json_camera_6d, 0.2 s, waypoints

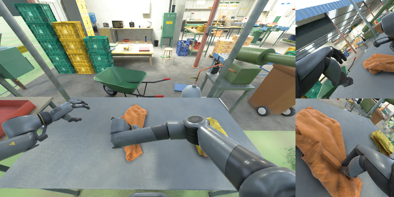R -98 256 664, -15 79 60, 82 -24 52, 0, tips 15 37 124, 24 49 125, 6 50 126, -13 48 121. L -371 83 563, 34 30 89, -48 87 -11, 60, tips 17 -8 124, 27 -85 124, 6 -85 124, -16 -85 121. Base. Head 0 42. Camera 670, 0 -74 -67
{"right": {"position": [-0.098, 0.256, 0.664], "rotation": [-0.555, -0.563, 0.612, 0.819, -0.242, 0.520], "gripper": 0.000, "thumb": [0.015, 0.037, 0.124], "index": [0.024, 0.049, 0.125], "middle": [0.006, 0.050, 0.126], "ring": [-0.013, 0.048, 0.121]}, "left": {"position": [-0.371, 0.083, 0.563], "rotation": [0.813, 0.387, -0.435, -0.475, 0.872, -0.113], "gripper": 0.060, "thumb": [0.017, -0.008, 0.124], "index": [0.027, -0.085, 0.124], "middle": [0.006, -0.085, 0.124], "ring": [-0.016, -0.085, 0.121]}, "base": [0.000, 0.000, 0.000], "head": [-0.001, 0.733]}

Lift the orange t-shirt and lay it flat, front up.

{"right": {"position": [-0.098, 0.248, 0.658], "rotation": [-0.573, -0.556, 0.602, 0.808, -0.259, 0.530], "gripper": 0.000, "thumb": [0.023, 0.078, 0.101], "index": [0.022, 0.026, 0.112], "middle": [0.006, 0.035, 0.117], "ring": [-0.013, 0.048, 0.121]}, "left": {"position": [-0.371, 0.083, 0.563], "rotation": [0.813, 0.387, -0.435, -0.475, 0.872, -0.113], "gripper": 0.060, "thumb": [0.017, -0.008, 0.124], "index": [0.027, -0.085, 0.124], "middle": [0.006, -0.086, 0.124], "ring": [-0.016, -0.085, 0.121]}, "base": [0.000, 0.000, 0.000], "head": [-0.001, 0.733]}
